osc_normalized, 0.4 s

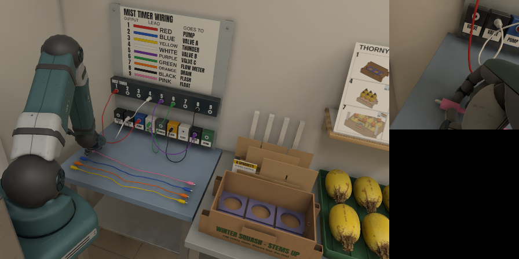R 493 339 8, -3 46 -89, 100 5 -1, 1, tips 18 34 106, 18 57 108, 7 44 65. Camera -190 -500 779, 76 39 -52, 50 -86 9

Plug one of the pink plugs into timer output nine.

[-0.025, -0.085, 0.464, 0.055, 0.156, -0.183, 1.00, 0.000, 0.013, -0.005, 0.005, -0.012, -0.013, 0.000, 0.006, -0.009]
